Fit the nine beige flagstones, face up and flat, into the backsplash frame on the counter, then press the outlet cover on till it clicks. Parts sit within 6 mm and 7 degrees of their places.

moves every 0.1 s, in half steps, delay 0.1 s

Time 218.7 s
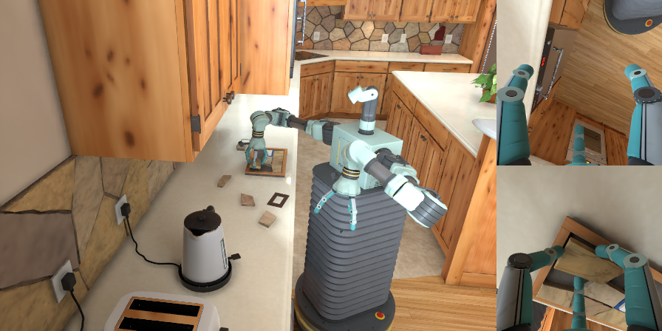C525 R511709695492600497515504599057t500464646i531518646m467519646e547667757 L581683534486598489567518572142t500582647i571459647m429459647e636653497

R504510500500500502500
R504510500
R504508500
R502504500
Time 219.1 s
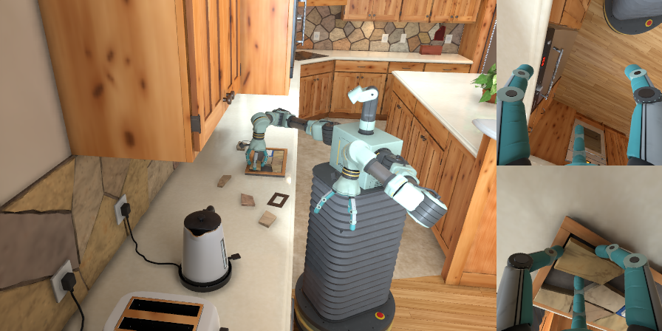C525 R511711694491600497515505599057t500464646i531518646m467519646e547668758 L580683534486598489567518572142t500582647i571459647m429459647e636653497

R502502502
Rm513495496
hold
hold
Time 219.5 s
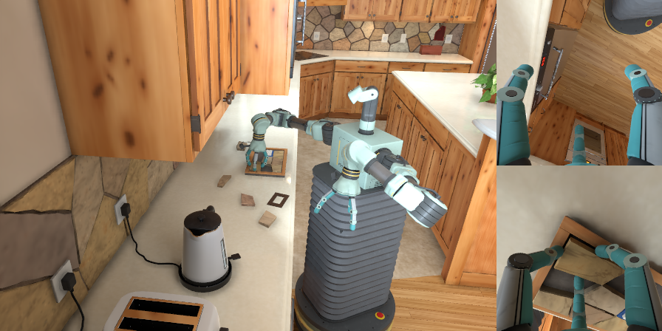C525 R511712695491600497515504599057t500464646i532518646m467519646e548668758 L580683534486598489567518572142t500582647i571459647m429459647e636653497

Rt500505499i492497498m509496498
R502496500t500501500i498499500m503499500
R502494500t500499500i501500500m499500500
R502488500t500498500i502501500m498501500
R502470500t500497500i502502500m497501500
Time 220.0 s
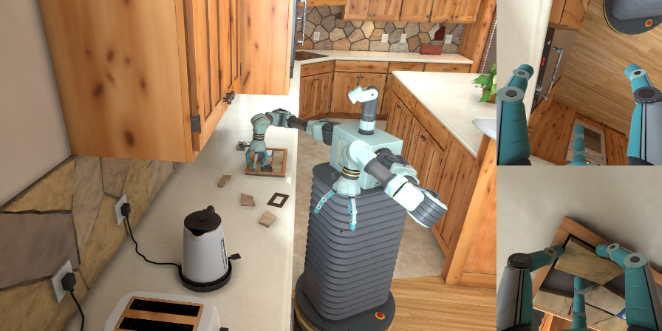C525 R511711695492600497515504599061t500463646i533519647m466520646e547668758 L580683534486598489567518572142t500582647i571459647m429459647e636653497

R502452496t500495500i504503500m496502500
R499448482500500506500t500487500i511506500m489506500
R498454462501498514500t500487500i511506500m491506500
R492464423501496524500e449486451
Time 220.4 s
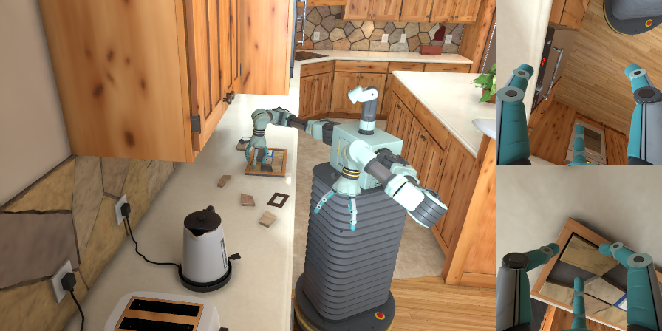C525 R510703691487599497514505599084t500450647i543525647m457525647e545665755 L581683534486598489567518572142t500582647i571459647m429459647e636653497

R488470389500494532500
R482476357496492532500i501501500
R479484341492490526500
R478488332489488515500
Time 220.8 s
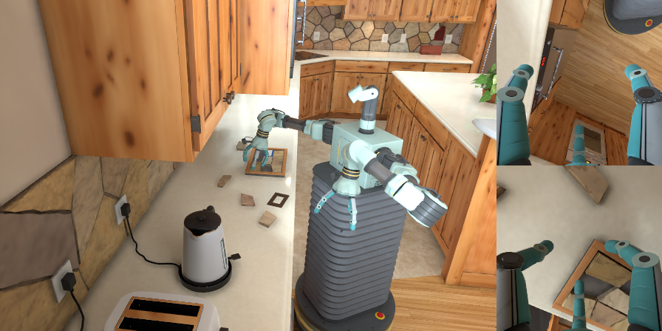C525 R506699666470595494508509599088t500448646i545526647m455526646e531663739 L580683534486598489567518572142t500582647i571459647m429459647e636653497

R476494332488488505500
R476500334488488499500
R476506336490488495500
R477512344494488492500
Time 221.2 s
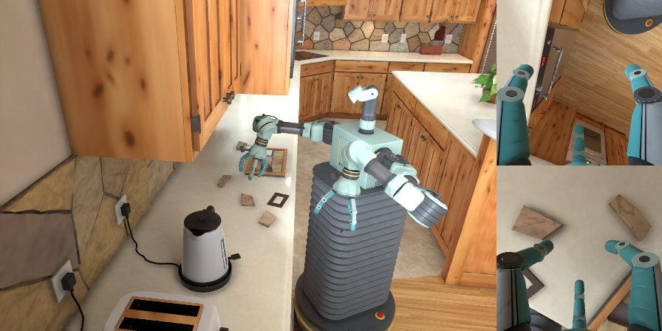C525 R502700640471595487502515599088t500448646i545526647m455526646e519664715 L580683534486598489567518572142t500582647i571459647m429459647e636652497

R478518356496490492500
R484524391498492494500
R490526427
R496518466e496504466
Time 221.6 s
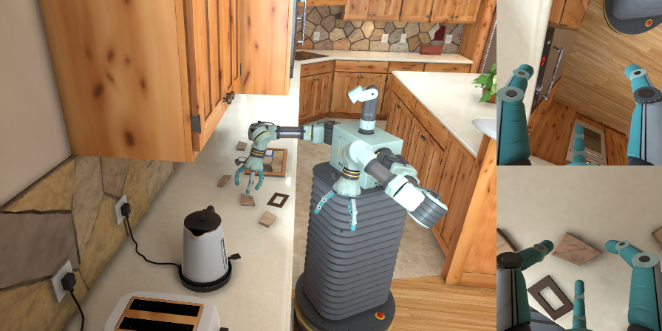C525 R499704618476596485497515599088t500448646i545526647m455526646e516666695 L581683534486598489567518572142t500582647i571459647m429459647e636652497

R499508488
hold
hold
hold
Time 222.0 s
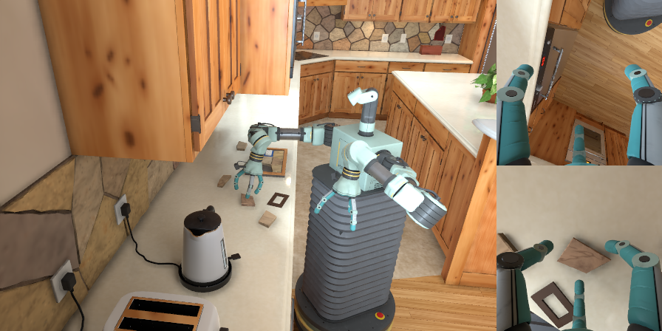C525 R498705616476596484497516599088t500448646i545526647m455526646e516666694 L581683534486598489567518572142t500582647i571459647m429459647e636653497

hold
hold
R502498504
R500498506
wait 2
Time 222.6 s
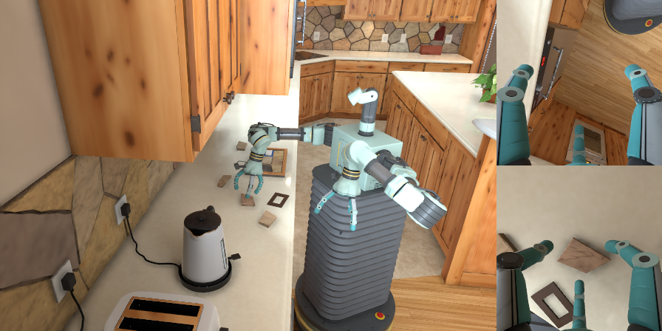C525 R498705616476596484497516599088t500448646i545526647m455526646e516666694 L581683534486598489567518572142t500582647i571459647m429459647e636653497

R502498502
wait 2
R502516500513500479500t500505500i496498500m504497500
R502534498526500461500
R502548496529500458500t500505500i496497500m504497500
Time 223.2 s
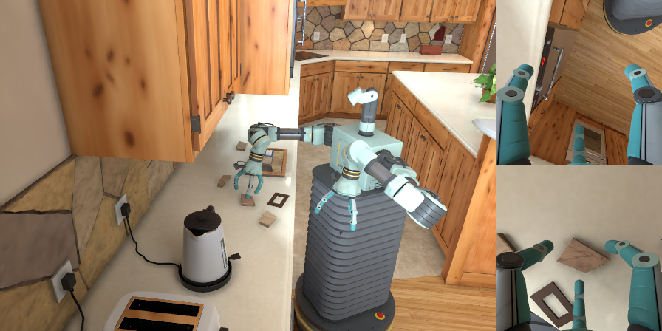C525 R499707616482598488498512599084t500450647i544525647m457525646e516665690 L581683534486598489567518572142t500582647i571459647m429459647e636653497

R500548498522500469500t500505500i496497500m504498500
R502538500511500483500t500505500i496497500m504498500
R502524504t500505500i496498500m504498500
R502510504t500505500i495498500m504498500
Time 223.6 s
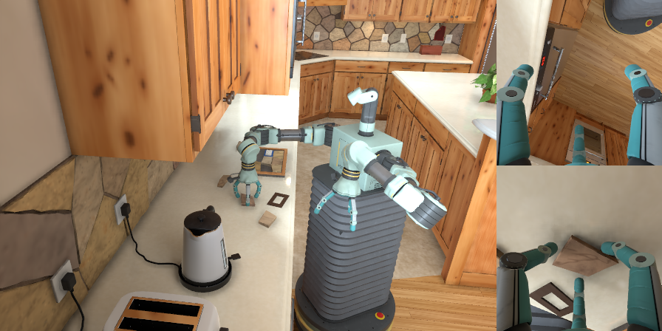C525 R499715616500600500499500600072t500457647i538522647m462522646e516666684 L581683534486598489567518572142t500582647i571459647m429459647e636653497

Rt500505500i495498500m504498500
Rt500505500i495497500m504498500
Rt500505500i496497500m504498500
Rt500499500i499499500m504497500
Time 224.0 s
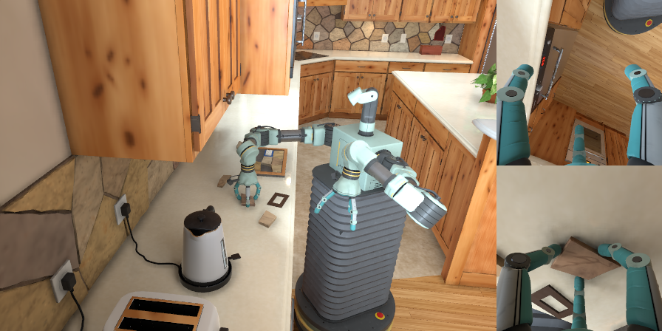C525 R499716616500600500499500600063t500462647i534520647m465520647e516666684 L581683534486598489567518572142t500582647i571459647m429459647e636653497

Rt500502499i496498499m504498499
Rt500506499i492496498m508495498
Rt500510498i487494497m511494497
Ri488494497m511494497
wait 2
